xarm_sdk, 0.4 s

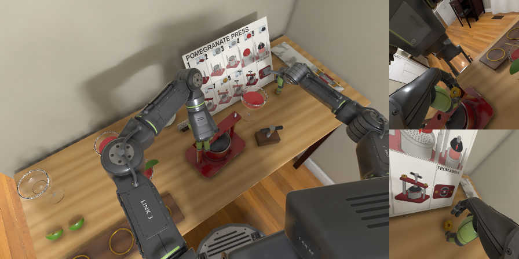R 658 -391 52, 1 1 -100, 85 -52 0, 46, tips 15 16 124, 23 77 125, 6 78 126, -10 40 66, -21 39 59. L 444 70 190, 0 -1 -100, 100 5 0, 21, tips 14 -30 124, 25 -65 125, 6 -66 125, -10 -43 56, -22 -42 51. Base. Camera 96 190 915, 48 -15 -87, -33 -94 -2
right.set_servo_cartesian([658.3, -390.9, 51.9, 179.8, -0.5, 58.5])
right.set_gripper_position(408)
right.move_thumb(14.7, 16.2, 124.2)
right.move_index(23.3, 77.0, 125.5)
right.move_middle(6.4, 77.6, 125.6)
right.move_ring(-9.9, 40.0, 66.2)
right.move_little(-21.3, 39.1, 59.2)
left.set_servo_cartesian([443.6, 69.7, 190.1, 179.8, 0.7, 93.1])
left.set_gripper_position(184)
left.move_thumb(14.4, -29.7, 123.9)
left.move_index(24.8, -64.7, 125.2)
left.move_middle(5.9, -66.2, 125.2)
left.move_ring(-9.9, -42.8, 55.6)
left.move_little(-21.9, -41.6, 50.7)
base.move(0.0, 0.0, 0.0)

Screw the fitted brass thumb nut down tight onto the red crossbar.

right.set_servo_cartesian([658.1, -391.0, 51.8, 179.8, -0.5, 58.5])
right.set_gripper_position(407)
right.move_thumb(14.7, 16.3, 124.2)
right.move_index(23.1, 77.4, 125.4)
right.move_middle(6.8, 78.4, 125.6)
right.move_ring(-10.0, 39.9, 66.2)
right.move_little(-21.2, 38.8, 58.4)
left.set_servo_cartesian([443.1, 69.5, 190.2, 179.9, 0.6, 93.0])
left.set_gripper_position(51)
left.move_thumb(14.1, -54.2, 114.8)
left.move_index(21.8, -52.8, 121.3)
left.move_middle(5.6, -52.9, 120.2)
left.move_ring(-10.1, -42.8, 55.7)
left.move_little(-21.3, -41.0, 51.2)
base.move(-0.1, 0.0, 0.0)
